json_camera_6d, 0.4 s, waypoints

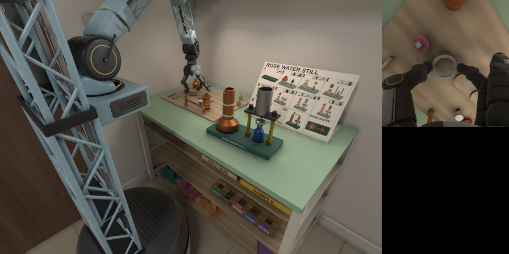R 17 -273 1366, 6 75 65, 100 -1 -8, 51, tips 0 -40 176, 30 103 173, 0 35 178, -30 107 171. Base. Camera 1285, -5 -85 -52
{"arm": {"position": [0.017, -0.273, 1.366], "rotation": [0.048, -0.657, 0.752, 0.997, -0.015, -0.076], "gripper": 0.051, "thumb": [0.000, -0.040, 0.176], "index": [0.030, 0.103, 0.173], "middle": [0.000, 0.035, 0.178], "ring": [-0.030, 0.107, 0.171]}, "base": [0.000, 0.000, 0.000]}

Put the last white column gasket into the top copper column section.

{"arm": {"position": [0.019, -0.273, 1.360], "rotation": [0.048, -0.657, 0.753, 0.997, -0.014, -0.076], "gripper": 0.036, "thumb": [0.000, -0.034, 0.175], "index": [0.030, 0.108, 0.170], "middle": [0.000, 0.026, 0.177], "ring": [-0.030, 0.108, 0.171]}, "base": [0.000, 0.000, 0.000]}
